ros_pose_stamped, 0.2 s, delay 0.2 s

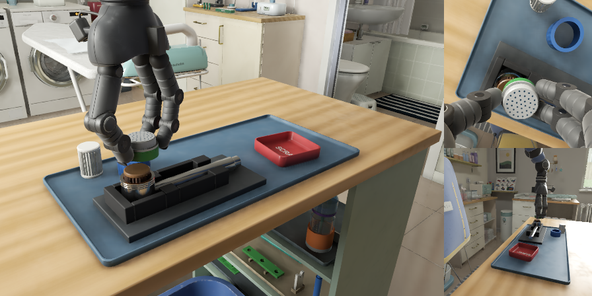R 578 164 109, 0 -2 -100, 14 -99 2, 38, tips 0 -30 176, 15 31 178, -15 31 178. Camera 208 477 321, 54 -73 -42, -80 -60 2
pose: {position: {x: 0.5780, y: 0.1635, z: 0.1091}, orientation: {x: 0.997, y: 0.072, z: -0.002, w: 0.012}}
gripper: {position: 0.0381}
thumb: {thumb_x: 0.0000, thumb_y: -0.0298, thumb_z: 0.1760}
index: {index_x: 0.0152, index_y: 0.0305, index_z: 0.1778}
middle: {middle_x: -0.0152, middle_y: 0.0311, middle_z: 0.1775}

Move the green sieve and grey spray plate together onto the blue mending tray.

pose: {position: {x: 0.6076, y: 0.0806, z: 0.0963}, orientation: {x: 0.998, y: 0.057, z: -0.002, w: 0.014}}
gripper: {position: 0.0227}
thumb: {thumb_x: 0.0000, thumb_y: -0.0221, thumb_z: 0.1741}
index: {index_x: 0.0152, index_y: 0.0235, index_z: 0.1768}
middle: {middle_x: -0.0152, middle_y: 0.0251, middle_z: 0.1765}
